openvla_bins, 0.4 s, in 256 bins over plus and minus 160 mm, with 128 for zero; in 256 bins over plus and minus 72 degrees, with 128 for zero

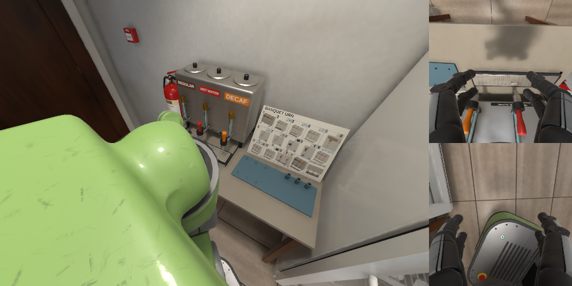R 288 870 635, 5 79 61, -52 54 -66, 126, tips 18 -74 147, 18 74 147, -18 74 147, -18 -74 147. L -110 36 766, 19 44 88, -86 -36 37, 89, tips 18 53 146, 18 -52 147, -18 -52 147, -18 52 147. Base. Head 58 46. Camera 1498, 0 -70 -72

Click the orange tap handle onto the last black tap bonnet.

128 128 128 128 128 128 255 128 128 128 128 128 128 128 128 128 128 128 128 124 130 128 128 128 128 181 128 128 128 128 128 128 128 128 128 128 128 128 128 128 128 128 128
